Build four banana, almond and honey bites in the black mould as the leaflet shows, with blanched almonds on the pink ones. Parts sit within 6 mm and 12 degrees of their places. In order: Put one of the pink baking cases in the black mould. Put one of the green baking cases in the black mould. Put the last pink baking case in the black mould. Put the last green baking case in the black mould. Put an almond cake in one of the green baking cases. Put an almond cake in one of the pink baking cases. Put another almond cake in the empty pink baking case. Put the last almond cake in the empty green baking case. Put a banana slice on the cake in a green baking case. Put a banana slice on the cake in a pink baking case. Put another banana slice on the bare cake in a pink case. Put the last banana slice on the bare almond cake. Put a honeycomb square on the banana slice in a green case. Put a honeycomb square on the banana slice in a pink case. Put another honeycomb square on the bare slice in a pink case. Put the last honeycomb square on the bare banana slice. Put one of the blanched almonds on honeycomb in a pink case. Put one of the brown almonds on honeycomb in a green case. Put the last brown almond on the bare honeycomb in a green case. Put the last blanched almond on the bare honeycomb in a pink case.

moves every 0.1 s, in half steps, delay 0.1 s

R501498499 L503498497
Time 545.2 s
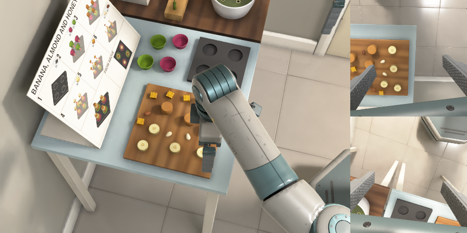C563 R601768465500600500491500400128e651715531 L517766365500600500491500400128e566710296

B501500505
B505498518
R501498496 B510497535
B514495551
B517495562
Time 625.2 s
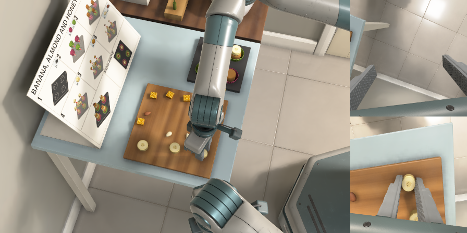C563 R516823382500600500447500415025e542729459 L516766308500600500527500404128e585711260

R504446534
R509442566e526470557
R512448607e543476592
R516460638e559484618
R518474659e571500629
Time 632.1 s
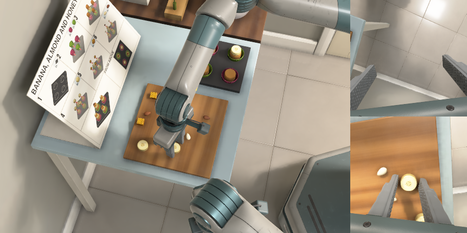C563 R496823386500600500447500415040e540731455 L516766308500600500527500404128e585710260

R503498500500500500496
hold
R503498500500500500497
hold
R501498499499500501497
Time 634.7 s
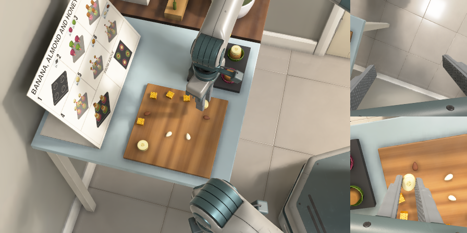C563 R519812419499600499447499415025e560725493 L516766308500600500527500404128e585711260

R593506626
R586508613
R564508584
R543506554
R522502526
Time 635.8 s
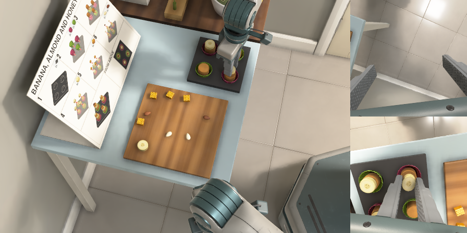C563 R539814447500600500447500415025e587733517 L516766308500600500527500404128e585711260

R503518500
R501516499
R501512499
hold
hold
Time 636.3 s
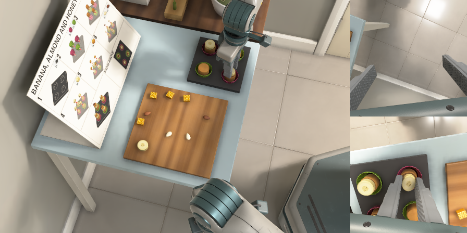C563 R539817447500600500447500415025e586734517 L516766308500600500527500404128e585711260

R503500500500500500515
hold
hold
hold
R503498497
hold
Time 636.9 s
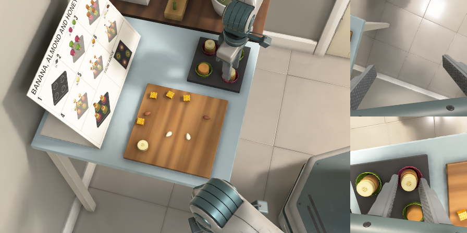C563 R539818447500600500447500415040e586734517 L516766308500600500527500404128e585711260

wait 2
R501482499
R501466499
R501450499
R497446494
R481454479e475474482
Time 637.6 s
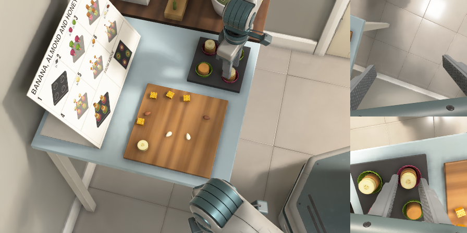C563 R539814447500600500447500415040e586733517 L516766308500600500527500404128e585711260

R459466462e448468462
R427480434e414460433
R404490413e392462410
R386496396e379464387
R379496389e383474379
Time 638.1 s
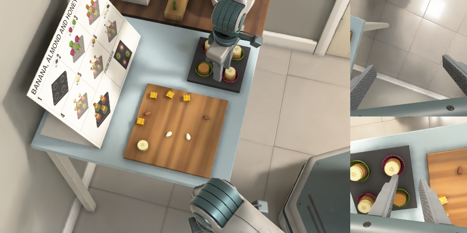C563 R529808439500600500447500415040e576727509 L516766308500600500527500404128e585711260

R377496388e390480372
R377496388e398488366
R376498387e405492359
R376502387
R376510387
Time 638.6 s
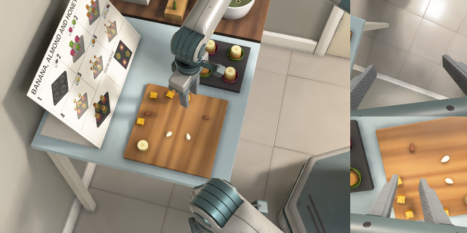C563 R504807416501600500447501415040e554723483 L516766308500600500527500404128e585711260

R376520389
R383530393
R394534403
R421530426
R449524452
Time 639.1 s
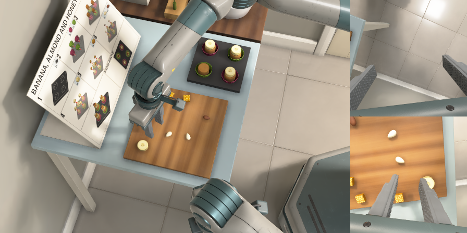C563 R480812394502600500447501415040e540728453 L516766308500600500527500404128e585710260

R475514480
hold
hold
hold
hold
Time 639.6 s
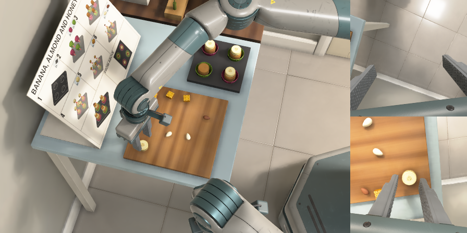C563 R473815388500600500447500415040e537732443 L516765308500600500527500404128e586710260

R501510499
R501524499
R501536499
R501538499
R503530500
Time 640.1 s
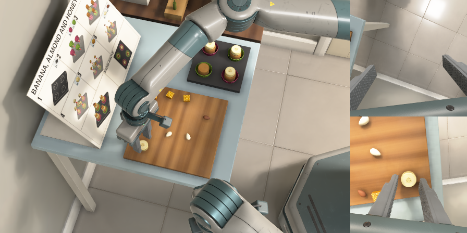C563 R473819388500600500447500415040e537734442 L516766308500600500527500404128e586710260

R503520500
hold
hold
hold
R503498500501500501497
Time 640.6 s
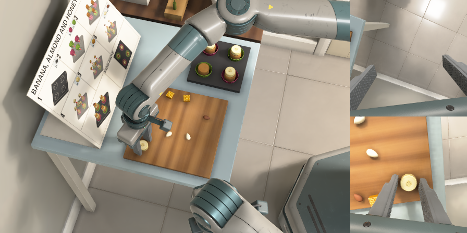C563 R473823388500600500447500415040e537736442 L516766308500600500527500404128e586710260

R503498500501500501496
hold
R501498501500500500497
hold
R503498500500500500497
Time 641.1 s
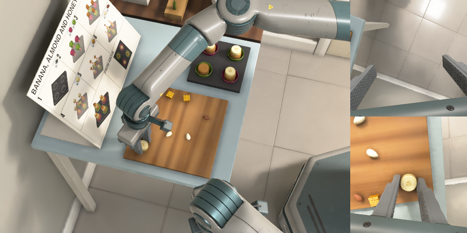C563 R473823388500600500447500415033e537736442 L516766308500600500527500404128e586710260

hold
R503496500500500500497
hold
hold
R503498500500500500497
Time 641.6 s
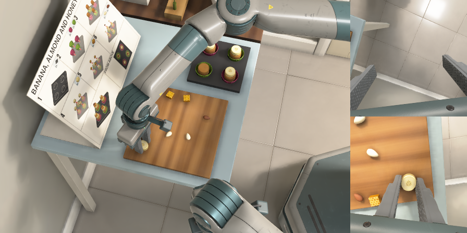C563 R473823388500600500447500415028e537736442 L516766308500600500527500404128e586710260

hold
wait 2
R504482501500500500497
R507464507500500500496
R524446528499500501508e507464537
R543440554
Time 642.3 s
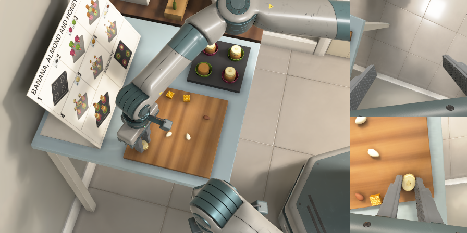C563 R473822389500600500447500415024e537735443 L516766308500600500527500404128e586710260

R567446590
R586458616
R599474634
R605488639
R606496641e577492643
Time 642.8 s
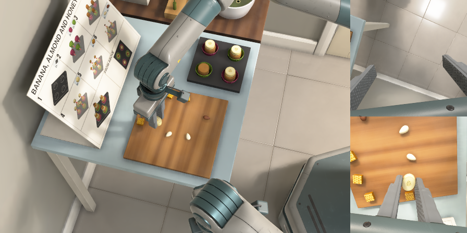C563 R485812406498600499447499415024e545726466 L516766308500600500527500404128e586710260

R606498641e585500637
R606500641
R606504641
R599506634
R592508622
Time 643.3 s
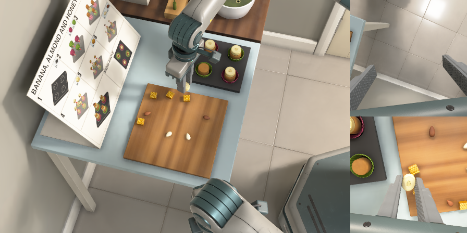C563 R505812434498600499447499415024e563727497 L516766308500600500527500404128e585711260

R568508591
R547506558
R525502529
R512500511
R506498503501500499500
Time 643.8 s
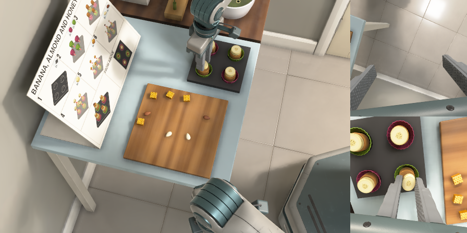C563 R518814452499600499447499415024e579731512 L516765308500600500527500404128e585711260

R503498500
hold
hold
R501504499
R501512499
R500516500
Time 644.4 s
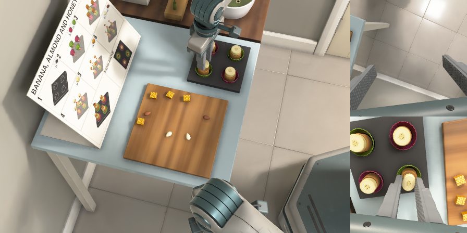C563 R519814453500600500447500415024e579732512 L516766308500600500527500404128e585711260

R501516499
R501512499
R503508500
hold
R503500500500500500515
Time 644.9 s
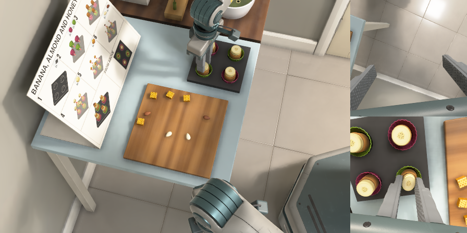C563 R518817453500600500447500415024e578733511 L516766308500600500527500404128e585711260

hold
R501498499
hold
hold
hold
hold
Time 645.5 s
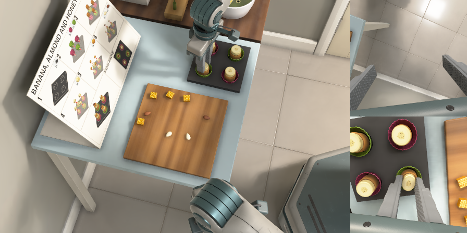C563 R518818453500600500447500415033e578733511 L516766308500600500527500404128e585711260

hold
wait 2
R503482500e497490497
R501468499e499488499
R501454499e500480497
R498452493e494486495
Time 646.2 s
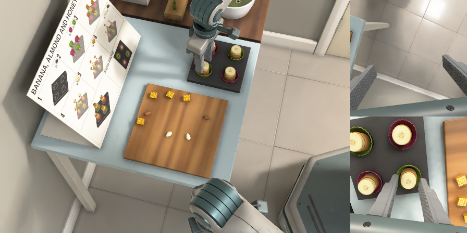C563 R518815453500600500447500415039e579732512 L516765308500600500527500404128e585710260

R481460479e478480479
R458472460500498500497
R426494436
R401510416501496501497
R392524404
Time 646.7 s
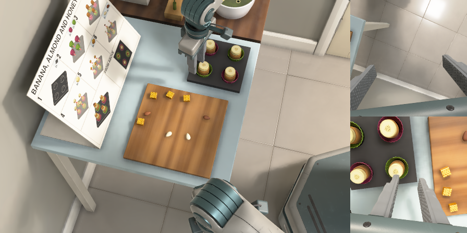C563 R511809446500600500448500415033e573728507 L516765308500600500527500404128e585711260

R397532409500496503497
R421530429
R448524454499498501497
R475512477
hold
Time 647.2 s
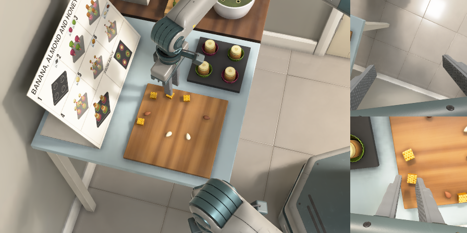C563 R493815431501600500449500414027e556728488 L516766308500600500527500404128e585711260

hold
hold
R501512499501498501500
R501524499e491506489
R501534499
R501534499
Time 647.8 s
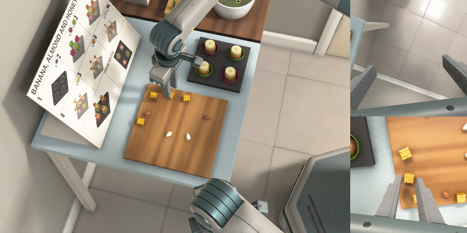C563 R492818431500600500450500413027e555729486 L516766308500600500527500404128e586711260

R501528499499498501500
R501520499
hold
hold
hold
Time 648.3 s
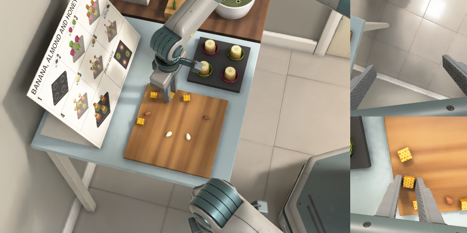C563 R492823431500600500451500413027e554731485 L516766308500600500527500404128e585711260

R503498500500500500497
R503498500500500500496
hold
R504498498500500500497
hold
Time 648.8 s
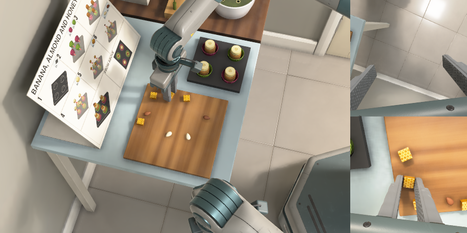C563 R492823431500600500451499413020e554731485 L516766308500600500527500404128e585711260

R503496497501500501497
R501496499
hold
R503498500500500500500
hold
hold
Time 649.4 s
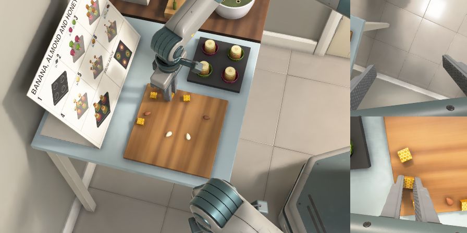C563 R492823430499600500451500413019e554731485 L516766308500600500527500404128e585711260

hold
R503480500
R510462504
R530442517500496500500
R558434538500492500500
R591434561500488500500
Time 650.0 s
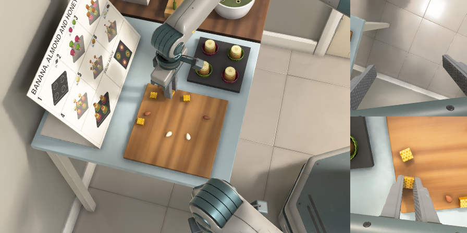C563 R493819431499600500451500413019e556730487 L516766308500600500527500404128e585711260

R617440580500486500500e593488603
R633458589501482499500e607500608
R642476594500482497500e618518608
R643492596500480497500e626532602
R643502596500482497500
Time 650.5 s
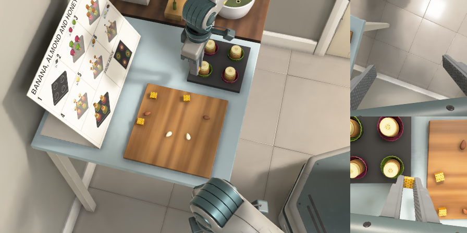C563 R515809447499600500460499408019e575728508 L516765308500600500527500404128e585711260

R636506592500482497500
R624508581501484499500
R594508561501488499500
R562506539501492499500
R533504520
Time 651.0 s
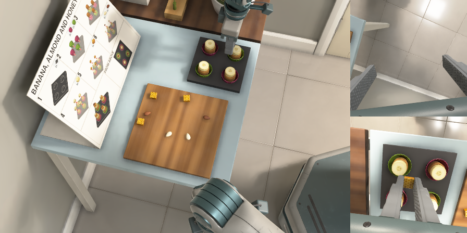C563 R540810465498600499472499404019e602738525 L516765308500600500527500404128e585711260

hold
hold
hold
hold
R503504500501500499500
R503512500
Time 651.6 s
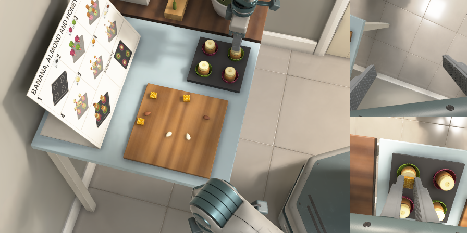C563 R544811467499600500473500404019e606740527 L516766308500600500527500404128e585711260

R503516500
R501516499
R501512499
R503508497
hold
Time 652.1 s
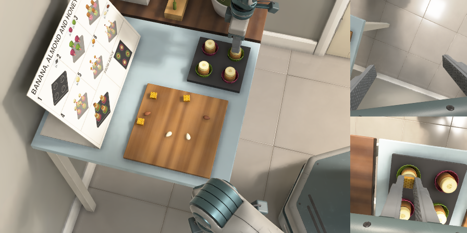C563 R544814467500600500473500404019e605740527 L516766308500600500527500404128e585711260

R503500500500500500509
R503498500
hold
hold
R501486499
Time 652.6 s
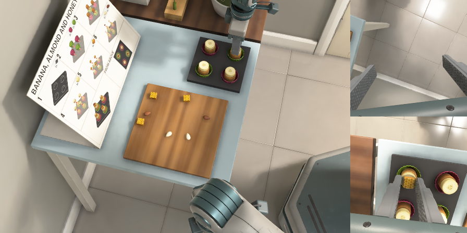C563 R544814467500600500473500404028e605740527 L516766308500600500527500404128e585711260

R501472499
R501460499
R497456494
R478462485500498500500
R451472470500496500500
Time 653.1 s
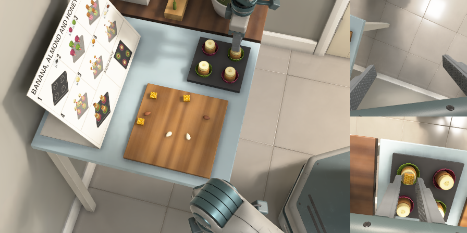C563 R544809467500600500473500404028e605740527 L516766308500600500527500404128e585711260

R416484452500494500500e404456454
R387492433500492500500e381444437
R367496422501492501500
R360496418500492503500
R359498417500492503500
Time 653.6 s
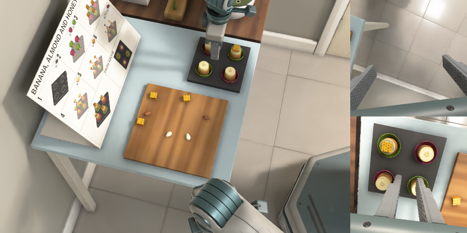C563 R525806456501600500478501403028e588732518 L516766308500600500527500404128e585711260

R359502417500490503500e376468389
R357512416500490503500
R356524417500490503500
R363536421500492503500
R376542428500492503500
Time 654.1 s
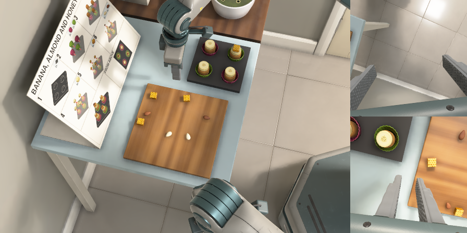C563 R496809440501600500484501401028e562726495 L516766308500600500527500404128e585711260

R409538445
R442528465
R473516483
hold
hold
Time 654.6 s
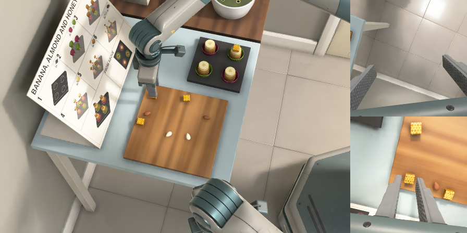C563 R480816430501600500487500401028e550730478 L516766308500600500527500404128e586711260

hold
hold
R501512499
R501524499499502501500
R501534499
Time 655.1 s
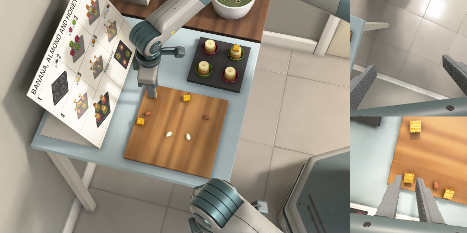C563 R480817430500600500487500401028e549730477 L516766308500600500527500404128e586711260

R501536499e493512488
R501528499500502500500e491512486
R501518499
hold
hold
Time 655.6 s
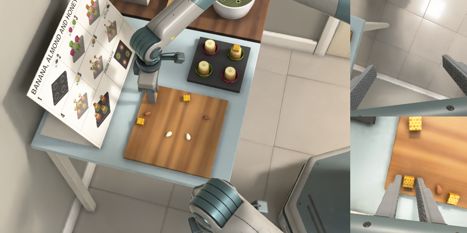C563 R479823430500600500485500401028e549733476 L516765308500600500527500404128e586710260

hold
R503498500501500501497
R503498500501500501496
hold
R503496500500500500497
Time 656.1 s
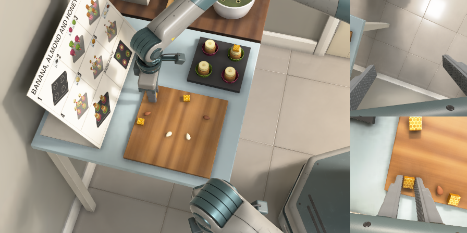C563 R480823430500600500485500401024e549733476 L516766308500600500527500404128e585710260

hold
R503496500500500500497
hold
hold
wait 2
R503482500
